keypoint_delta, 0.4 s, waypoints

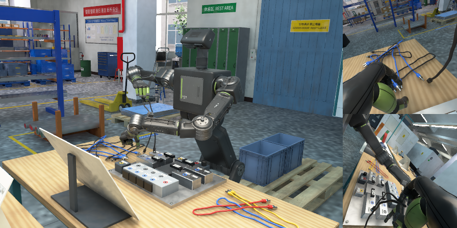R -125 321 1636, 17 91 -38, 34 -42 -84, 0, tips 18 36 106, 19 53 108, 6 45 63, -10 43 56, -22 41 51. L -173 523 1521, 21 90 37, 74 10 -66, 16, tips 15 -26 124, 15 -69 126, 6 -44 74, -10 -40 66, -21 -39 59. Base. Camera 612, 1 23 97, 100 -3 0

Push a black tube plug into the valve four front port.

R501500500499500500499500500t500506497i502493496m500500501r500500500l500500500 L519522549484509490492499507t500500500i500499500m500500500r500500500l500500500 B500500500
